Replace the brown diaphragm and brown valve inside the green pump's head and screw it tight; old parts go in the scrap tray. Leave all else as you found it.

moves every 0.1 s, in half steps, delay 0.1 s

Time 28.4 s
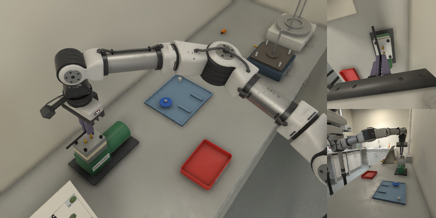C548 R450670382500600500425500567004e537624402

R499500518502622499500e503494500
R498498520501624502500e508490504
R499498518501624502500e505490503
R501498520500624500500e504490502
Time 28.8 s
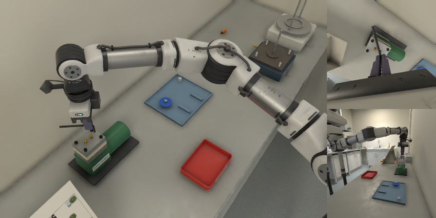C548 R450669386500600500501500600004e538622402

R499498518500622500500e503490500
R499498518502624499500e504490499
R499498518502624499500e500490497
R499498518500624500500e503492500
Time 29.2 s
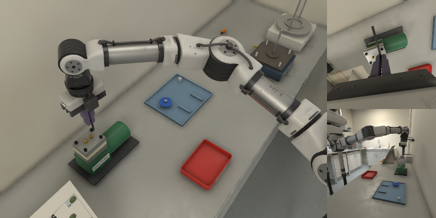C548 R450669390500600500577500564004e539620403

R499498518501622502500e504490502
R499500518503616500500e502490499
R499500511502576499500
R500500503500532500500
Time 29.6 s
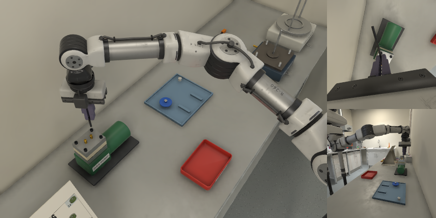C548 R450669394500600500599500486004e539618402

hold
hold
R500500500
hold
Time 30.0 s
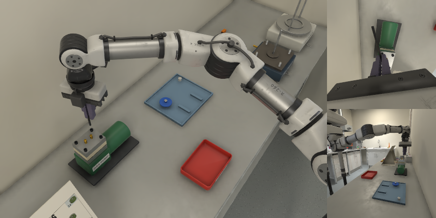C548 R450669394500600500596500472004e540618402

hold
R500508500
R500516500
R498520501
R498518501
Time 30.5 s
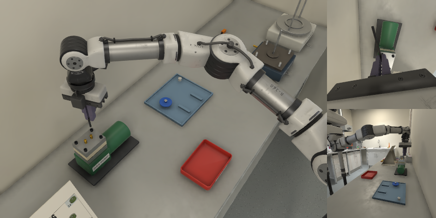C548 R450671394500600500596500472004e540619403

R500516500
R500512500
R499508498
R499504496
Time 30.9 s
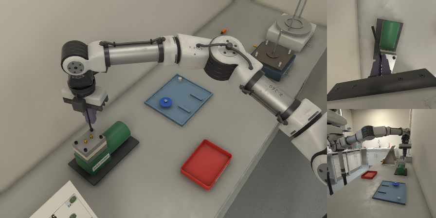C548 R450674394500600500596500472004e539620403

R500504497
R503504497
R503504500
R501502502
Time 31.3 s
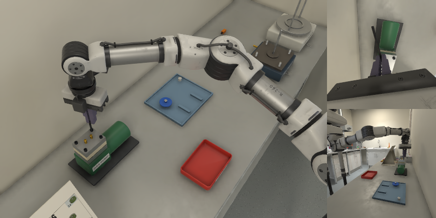C548 R450674394499600500596501472004e540620404

R501502504
R498502504
hold
R494502502
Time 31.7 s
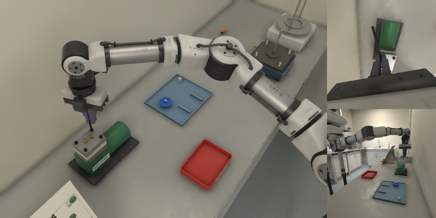C548 R450674394500600499596500472004e540621404

R496502501
R496504498
R497504497
R499504496
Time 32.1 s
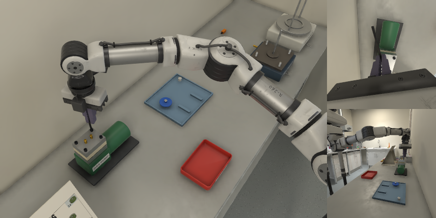C548 R449674394500600500596500472004e539621403

R499506498500498500500
R500506500500494500500
R498506501500484500500
R497506500500474500500
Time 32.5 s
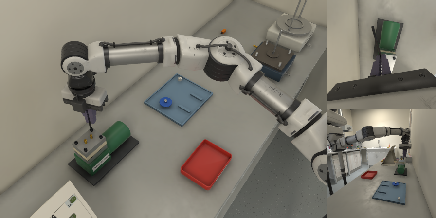C548 R449674394500600500597500475004e539621403

R496506501500466500500e497502497
R496504501500464500500
R496502501500462500500
R494502499500460500500
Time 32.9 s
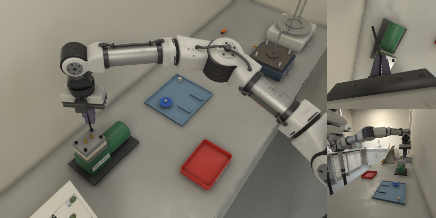C548 R449675394500600500600500497004e539621403

R494502499500458500500
R494502499500460500500
R497502500500474500500
hold
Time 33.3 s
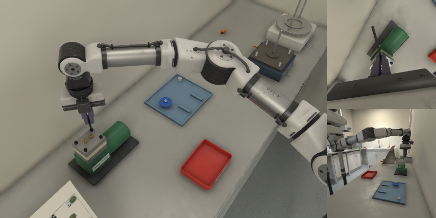C548 R448675394500600500597500525004e538623402

hold
R497502500498470501500e500496500
R493502498498438501500
R491502495500408500500
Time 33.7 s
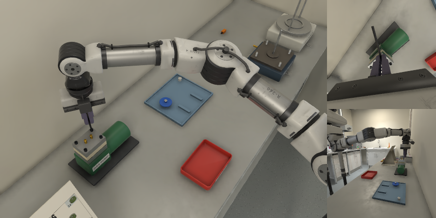C548 R448675394500600500592501539004e538623402

R491500492500392500500e490508490
R492500491500382500500e491504492
R494500489498380501500e495504497
R496500488498380501500e496506498
